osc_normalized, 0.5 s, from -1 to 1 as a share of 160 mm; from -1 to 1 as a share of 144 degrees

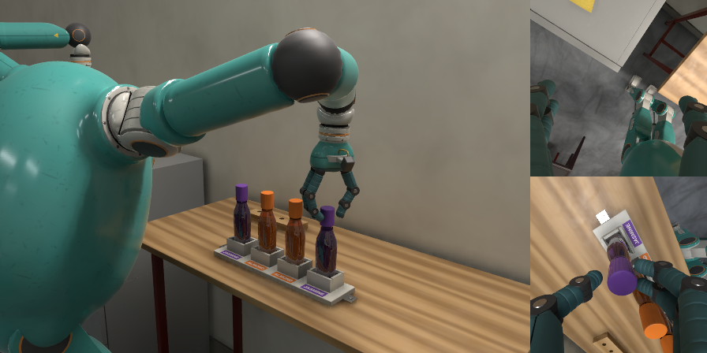R 358 -400 175, -2 2 -100, -89 46 3, 34, tips 0 -26 145, 12 25 146, -12 25 147. L 258 429 296, -1 0 -100, 49 -87 0, 126, tips 0 75 145, 12 -74 147, -12 -74 147. Base. Camera -402 -961 501, 69 67 -26, 70 -72 0

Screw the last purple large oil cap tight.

[0.005, 0.015, 0.003, 0.001, -0.001, 0.265, 0.86, 0.000, 0.052, 0.000, 0.000, -0.047, 0.005, 0.000, -0.059, 0.001, 0.000, 0.000, 0.000, 0.000, 0.000, 0.000, -1.00, 0.000, 0.000, 0.000, 0.000, 0.000, 0.000, 0.000, 0.000, 0.000, 0.000, 0.000, 0.000]
